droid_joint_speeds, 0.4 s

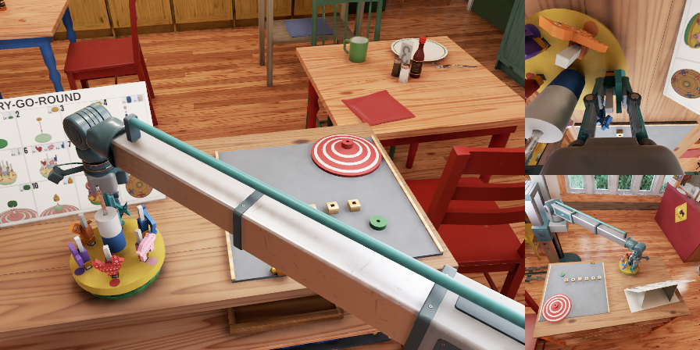R joints 46 93 257 257 0 -92 -46, 725 -703 952, 0 0 -100, 0 -100 0, 24. Torso joints 643. Base. Camera 526 73 1649, -13 -77 -63, -98 18 -1

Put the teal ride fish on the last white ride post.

[0.00, 0.00, 0.000, 0.000, 0.00, 0.00, 0.00, 0.59, 0.000, 0.000, 0.000, 0.000]
